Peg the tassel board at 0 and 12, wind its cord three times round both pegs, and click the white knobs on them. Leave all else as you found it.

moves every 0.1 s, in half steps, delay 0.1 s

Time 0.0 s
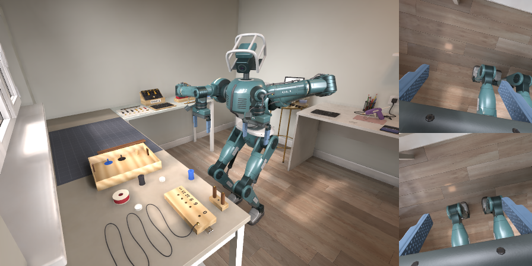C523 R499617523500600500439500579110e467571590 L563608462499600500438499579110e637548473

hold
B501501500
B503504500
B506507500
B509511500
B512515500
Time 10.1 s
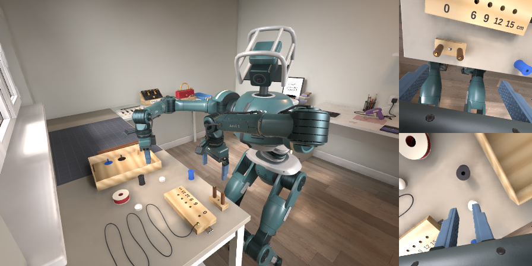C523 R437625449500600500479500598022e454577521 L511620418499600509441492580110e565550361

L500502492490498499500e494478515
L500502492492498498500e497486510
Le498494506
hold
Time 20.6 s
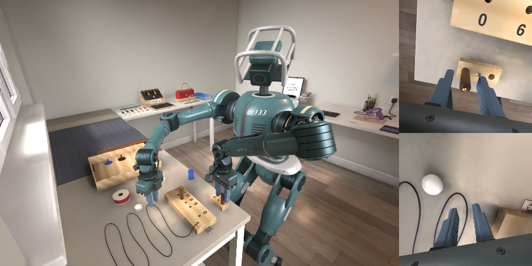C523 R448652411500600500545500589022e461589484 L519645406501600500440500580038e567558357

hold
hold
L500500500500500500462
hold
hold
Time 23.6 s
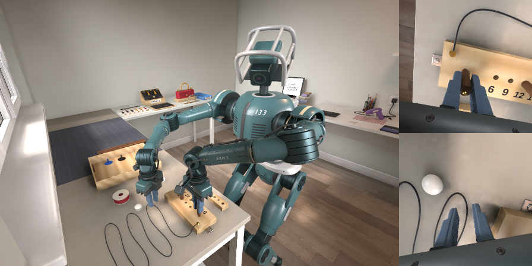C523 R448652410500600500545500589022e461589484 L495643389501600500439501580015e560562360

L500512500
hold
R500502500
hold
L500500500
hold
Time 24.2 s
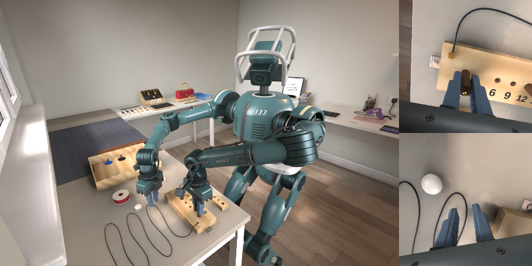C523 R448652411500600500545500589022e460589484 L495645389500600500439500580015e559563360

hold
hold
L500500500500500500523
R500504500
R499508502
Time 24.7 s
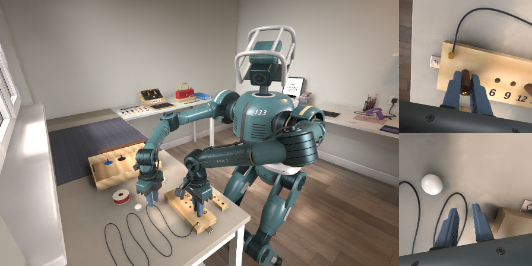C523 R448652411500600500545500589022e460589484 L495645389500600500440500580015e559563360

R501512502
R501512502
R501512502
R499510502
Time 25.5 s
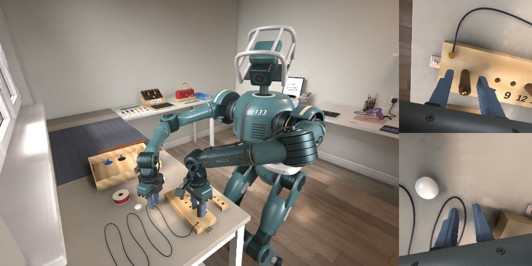C523 R448655411500600500545500589023e461591484 L495645389500600500440500580038e559563360

hold
hold
hold
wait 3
R501502498500500500478
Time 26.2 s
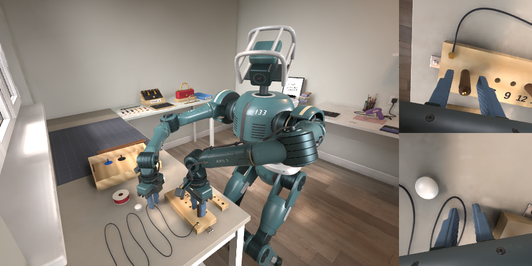C523 R448655411500600500545500589022e461591484 L495645389500600500440500580038e559563360

hold
hold
hold
hold
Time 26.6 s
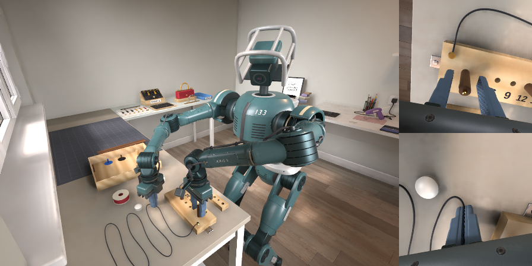C523 R448655411500600500545500589001e461591484 L495645389500600500440500580038e559563360

hold
R500484500 L500482500
R500466500498500499500 L500462500
R501448498494498498500 L502438501
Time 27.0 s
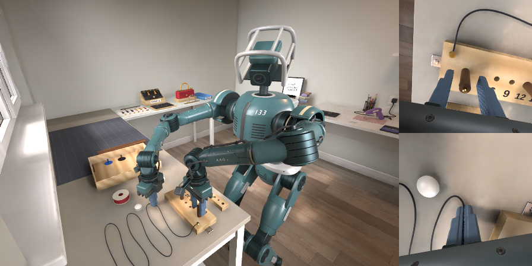C523 R448653411500600500545500589001e461591484 L495642389500600500440500580038e560562359

R501444496490494499500 L505424497499502502500
R502454492479490500500 L508428494497510510500e533462493
R505468491473486500500 L512444493497520516500e543468488
R505474489469484499500 L514456494496526520500
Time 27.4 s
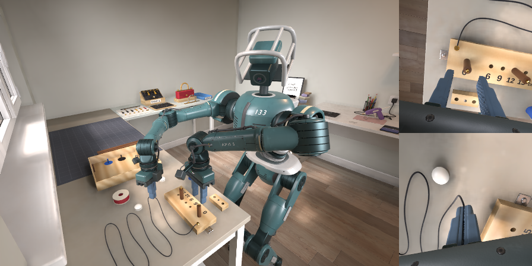C523 R449642410500599485538513591001e457587492 L497626388494600499446498584038e567554358

R506476487469484499500 L516464490496526522500
R506476487468484501500 L517466491495526524500
R507476490468486501500 L517464491495526524500
R507474490469486499500 L517464491496526522500
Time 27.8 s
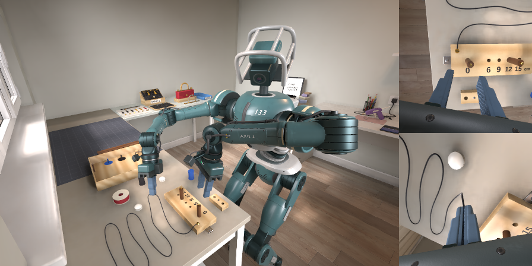C523 R450637407503594465528533590001e456588499 L500619387478598498463493592038e577552354

R505472489469484499500 L519466491496526522500
R507474490469484499500 L519464493496528522500
R509474490469484499500 L517464493496528522500
R507474490469484499500 L517464493496526522500e563508492
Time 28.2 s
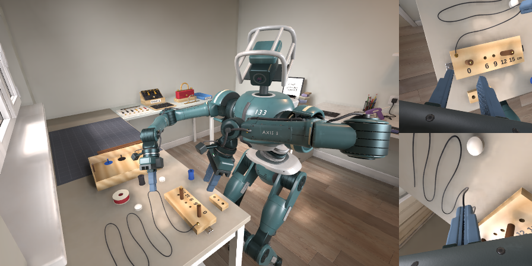C523 R452631405509581442517556581001e455592510 L505609385460592502487492599038e594554350

R507472490469484499500 L519464493496526522500
R509472490468486501500 L519464493496526522500
R509472490468486501500 L519464493496526522500
R509472492469484499500 L518464495496526522500
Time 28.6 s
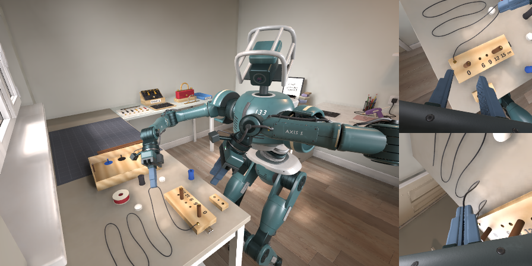C523 R454624402516566426508574567001e456597516 L509601383446584508508495600038e608558349

R507472492469484499500 L516468496496524520500
R506472493469484499500 L511476497497518516500
R508470494469484499500 L509484498497510510500
R508470494468484501500 L504492499499506504500
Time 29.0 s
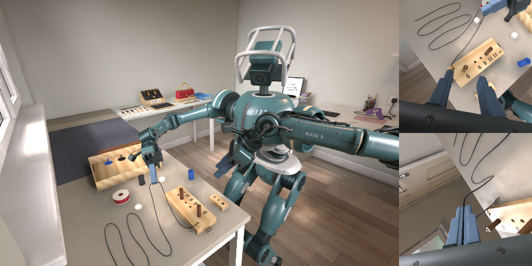C523 R455619401525549417501586551000e457601519 L512596382438577514521499598038e616561349

R509470492468486501500
R508470494469486499500
R510470495469484499500
R511474493468484501500
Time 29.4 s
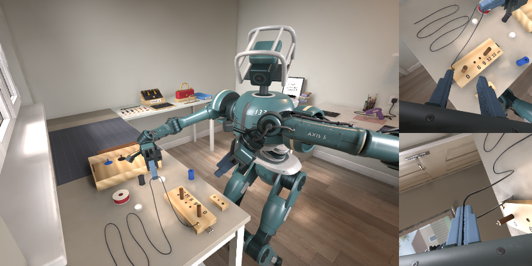C523 R457612400535529411497596529000e460609519 L512595382437577515523500597038e617562349

R508476488469488499500
R505480483477504493500
R502484478485520487500
R504488474488528484500
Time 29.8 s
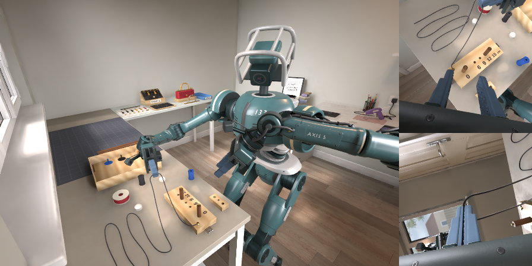C523 R458607396535508407501600509000e464618516 L512595382437577515523500597038e617562349

R502490471489530482500
R500492471489528482500e504508501
R500492471489528482500e499500498
R502492471488528484500e492486493
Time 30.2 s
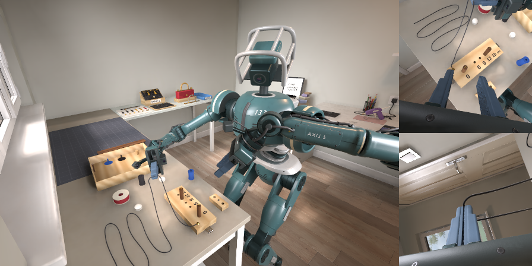C523 R459605389514496401515599498000e465620516 L512595382437577515523500597038e617562349

R503492470488528484500
R502490471486528483500
R499490475486528483500
R495494475489530482500
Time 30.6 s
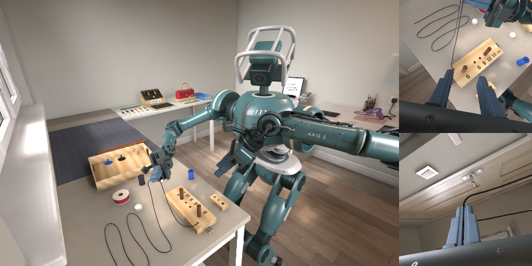C523 R459603383492485401525595484000e459608512 L512595382437577515523500597038e617562349

R497496476491530483500
R501496475490528484500
R501496477489524486500
R499498483493520489500
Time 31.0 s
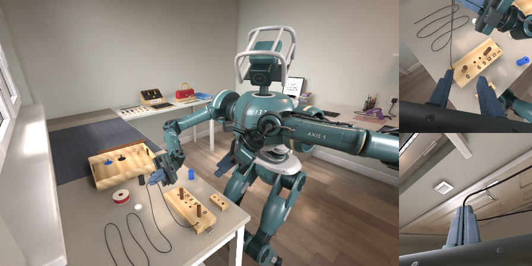C523 R459602379472481406531591472000e459607505 L512595382437577515523500597038e617562349

R499498489496514493500
R501498496497506495500
R500500500
hold
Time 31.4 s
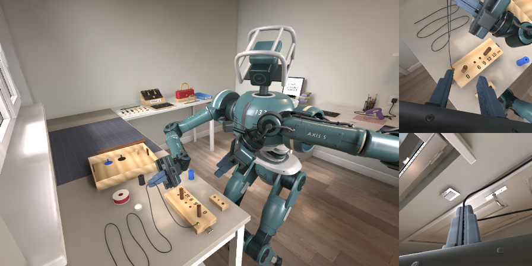C523 R459601377463479409534588466000e461609499 L512595382437577515523500597038e617562349

hold
hold
hold
hold
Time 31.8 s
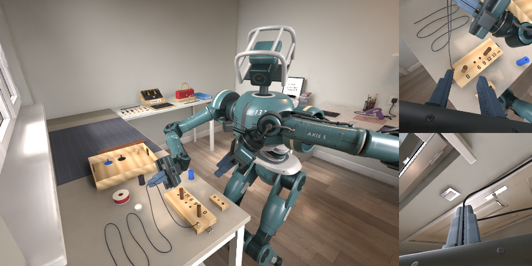C523 R459601377464479409533588466000e461609499 L512595382437577515523500597038e617562349

hold
hold
hold
hold
R500500500500500500514
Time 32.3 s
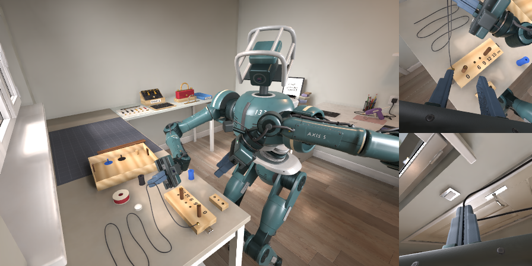C523 R459601377464479409533588466000e461609499 L512595382437577515523500597038e617562349

hold
hold
hold
hold
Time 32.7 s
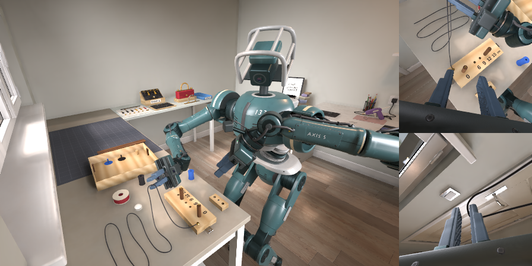C523 R459601377464479409533588466014e461609499 L512595382437577515523500597038e617562349

R496490501
R491476503
R483456509
R475436515
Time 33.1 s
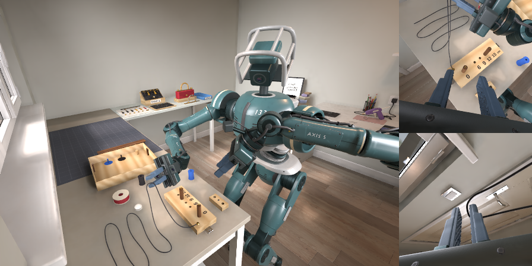C523 R458598377464479409534588466014e460606500 L512595382437577515523500597038e617562349

R470420518
R467412519
R465410519 L493494502
R465410519 L480482504
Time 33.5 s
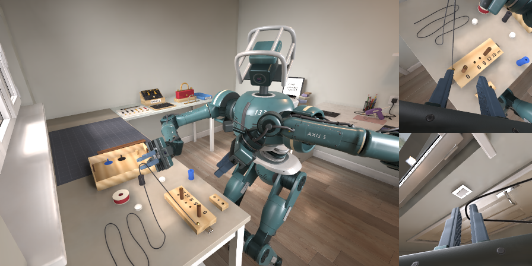C523 R451580381464479409534588466014e456593505 L512595382437577515523500597038e616562349

R465410521 L458464508499504502500
R465410521499500502500 L438448513499506502500e437462502
R465410521 L426440518500506500500e424450509
R463410520 L421434518501506502500
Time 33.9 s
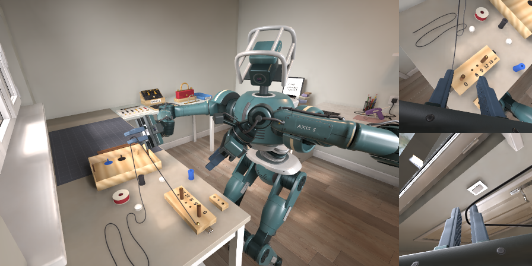C523 R443560386464479409533588466014e454579510 L501586384438576516525500597038e603554349

R465410519 L420432518501506502500
R465410519502500501500 L420432518501506502500
R465410521e514416523 L419432520499508502500
R467410521e518418516 L420432518499508502500
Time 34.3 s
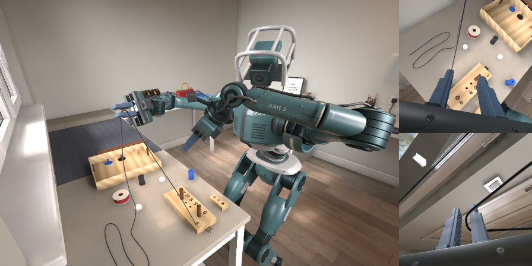C523 R436543389464479409533588467014e455568513 L486573388438576520529500596038e590548353

R467412519e525418516 L420432518501506502500
R468418517e528424512 L418432517501506502500
R475434515e523442507 L420434516499506502500
R482454511 L425436515499506502500
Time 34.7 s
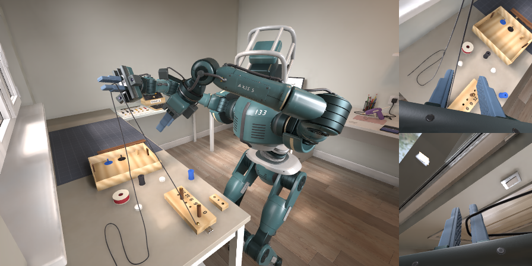C523 R429524394464479409533588467015e460550516 L468558392438575523535499594038e571542362

R490476505 L438448513501504504500
L456462508
L475478501499500502500
R500500500
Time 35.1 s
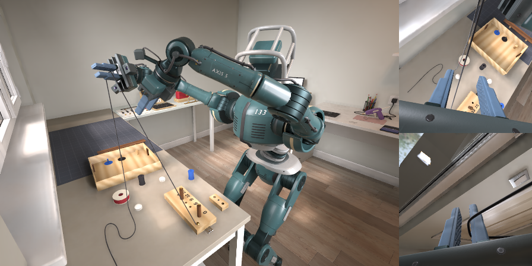C523 R426517396464479409533588467014e462544517 L454547395438574526538500592038e556539374

hold
hold
L500500500
hold
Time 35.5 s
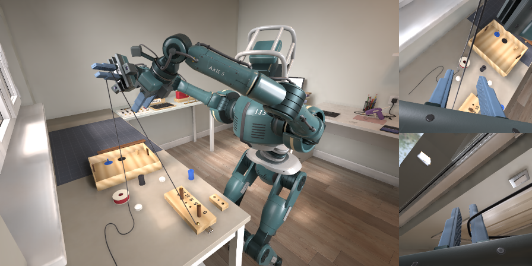C523 R426517395464479409533588467014e462544517 L453546395438574526538500592038e555539376

hold
L493508502
L484518506
L472528508
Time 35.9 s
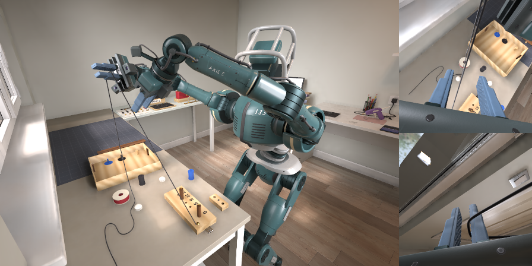C523 R426517395464479409533588467014e462544517 L453547396438574525538500592038e554539376

L467534511
L472530508
L481522507502502499500
L491510503
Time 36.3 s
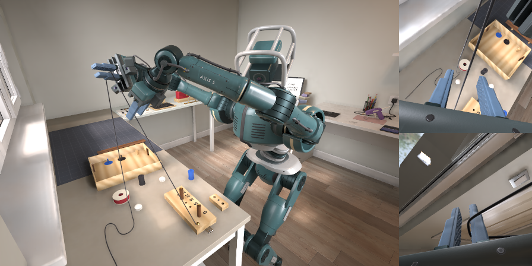C523 R426517396464479409533588467014e462544517 L446554398438574526539500592038e549543379

L498502501500500500500
hold
L500500500500500500462
hold
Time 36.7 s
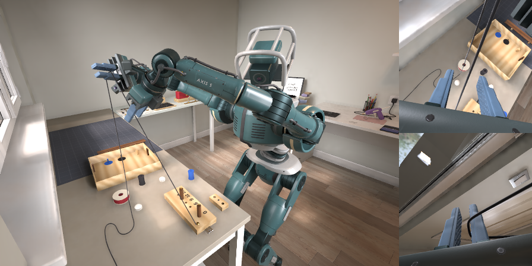C523 R426517396464479409533588467014e462544517 L445555398439574526539499592038e548543379

hold
hold
hold
hold
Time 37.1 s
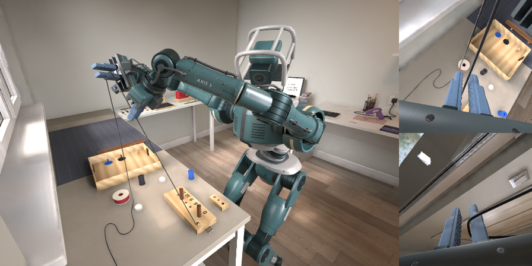C523 R426517395464479409533588467014e462544517 L445555398439574527539499592003e548543379

hold
hold
R496516499 L505516506498498499500e508496494
R494534500 L509536511497498497500e515500486
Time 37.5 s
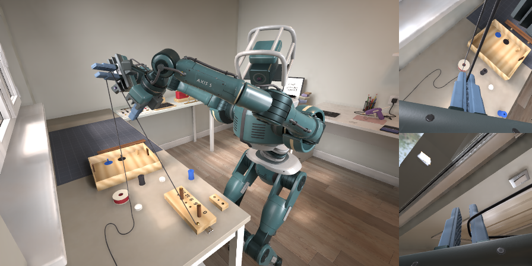C523 R426517395464479409533588467014e462545517 L445555398439574526539499592001e549543378

R491546502 L514560517498498493500e515508477
R489552501 L518580522497496491500
R489556501 L522594525495494488500
R489554501 L523600528495496488500
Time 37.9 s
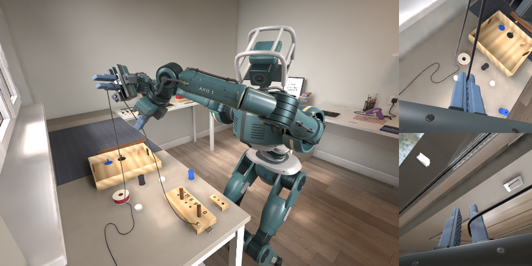C523 R424528396464479409533588467014e458555518 L449569403442578523536500593001e552545373

R492546500 L523600528495496488500e506514485
R492536500 L524600530497496489500e500510492
R496520501 L524598530497496489500e495512496
L525600528495494488500
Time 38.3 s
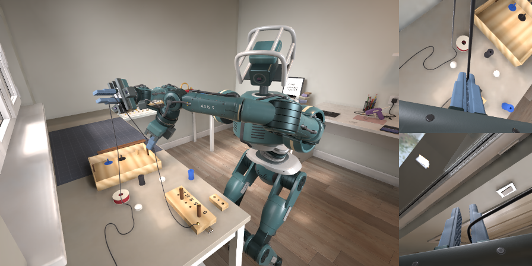C523 R422537396464479409533588467014e456563518 L454592409448584519534500594001e552548371

L524598530495496488500
L526596533497496491500
L529594536498498493500e485512508
L534590541
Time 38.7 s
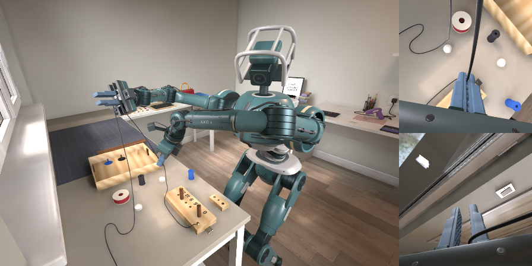C523 R422538396464479409533588467014e456563518 L460613416454588514530500595001e549552372

L539584539
R500500500 L547580533500500500500
L561574520
L571566507e514498488
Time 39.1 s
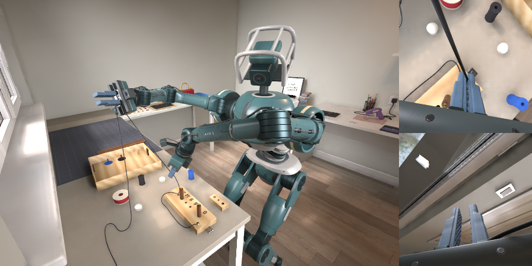C523 R422538396464479409533588467014e456563518 L469632424455588514531500595001e549555371

L573552480500498500500
R500500500 L570538454
L567530437
L566526426e570506448
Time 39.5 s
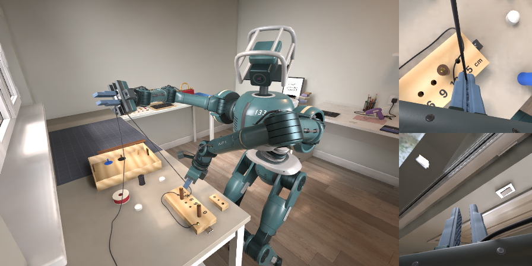C523 R422538396464479409533588467014e456563518 L483641420455588514530500595001e555555366

L565518421e583514445
L563514421e600542438
L561512422e603548447
L556510423e604542460
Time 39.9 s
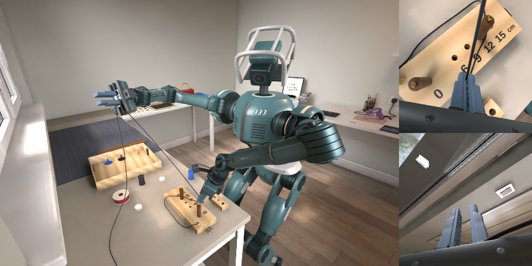C523 R422538396464479409533588467014e456563518 L499646401455588514530500595001e579562350

L545508428e589530474
L531508432e572524484
L507504442e545522490
L481500451
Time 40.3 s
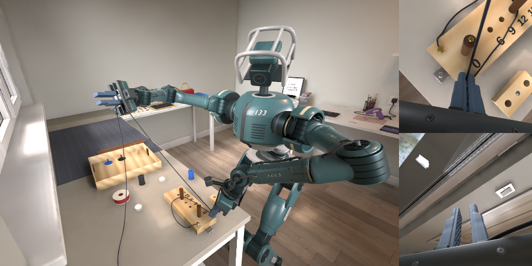C523 R422537396464479409533588467014e456563518 L508648385455588514530500595001e595569346

L460496461
L447490469500502500500
L435488479
L428488491
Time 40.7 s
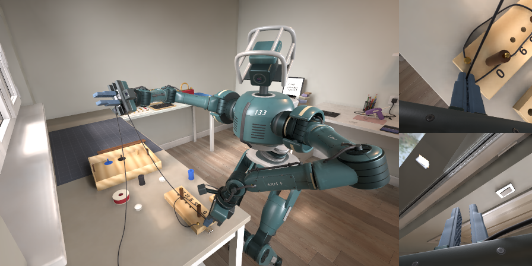C523 R422538396464479409533588467014e456563518 L500647377455588514531500595001e591569347

L425494513
L430502533e422496523
L441508551
L453506561
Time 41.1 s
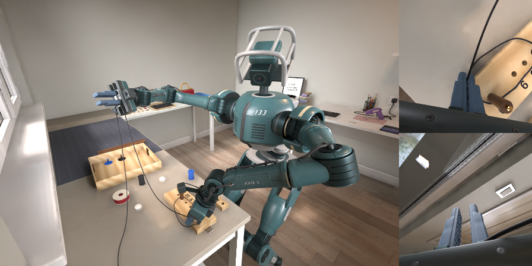C523 R422538396464479409533588467014e456563518 L483646381455588514531500595001e572569352

L467506553
L478504537
L490502518
L496500505
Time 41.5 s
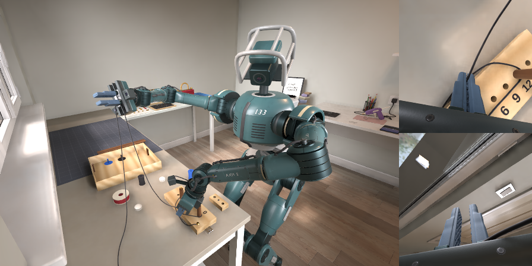C523 R422538396464479409533588467014e456563518 L476647392455588514531500595001e565570355

hold
hold
hold
L502500501500500500511
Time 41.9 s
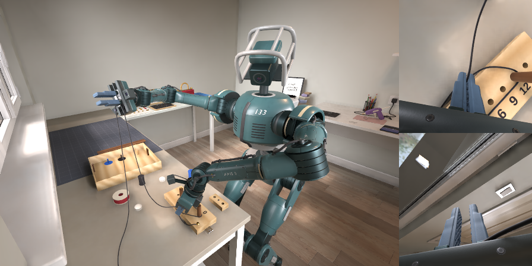C523 R422538396464479409533588467014e456563518 L476647392455588514531500595001e565570355

hold
hold
hold
L498498499500500500526
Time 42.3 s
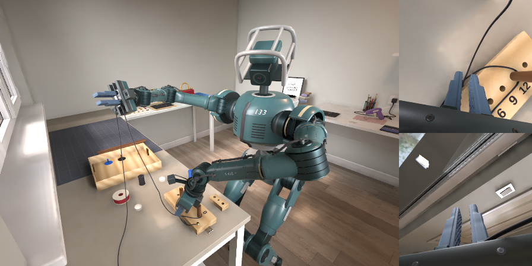C523 R422538396464479409533588467014e456563518 L476647392455588514531500595012e565570355

L496488499
L492472500
L483450501e496474507
L474430505e492462512
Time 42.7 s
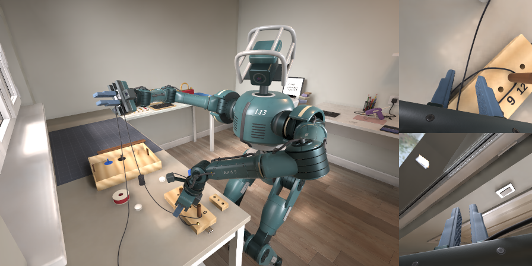C523 R422538396464479409533588467014e456563518 L475644392455588514531500595038e565569355

L466416511501500502500
L459412517502502507500
L456414522503504511500
L453412526505504512500
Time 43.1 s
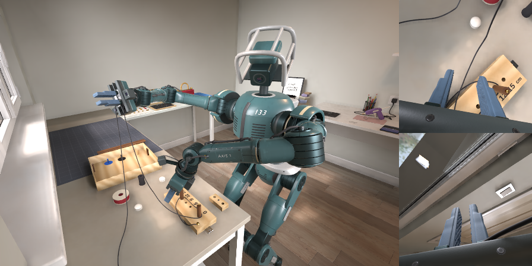C523 R422538396464479409533588467014e456563518 L468627394453587515531500595038e562562358

L452414527505502512500e479476521
L452414527505502512500e478472525
L452414527505504512500e476476526
L452414527505504512500
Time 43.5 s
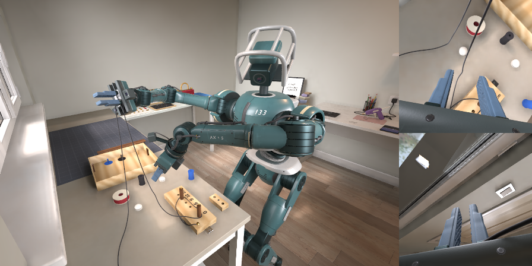C523 R422538396464479409533588467014e456563518 L458608400446582519533500594038e558557362

L453416526503502511500
L458422523503502511500
L467442519503502509500
L478460512502502507500
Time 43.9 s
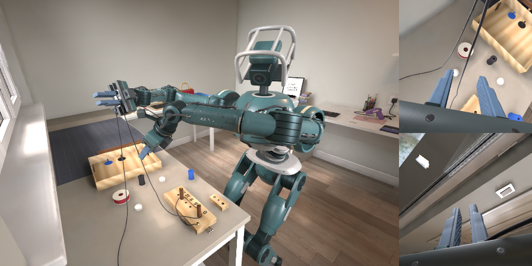C523 R422538396464479409533588467014e456563518 L448590405440576523535500594038e552553369

L488478507
hold
hold
hold
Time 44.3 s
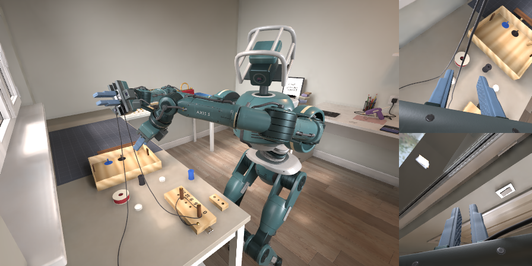C523 R422538396464479409533588467014e456563518 L444584407438574524536500593038e550552371

hold
L492510500
L483520501
L474528505e481512515
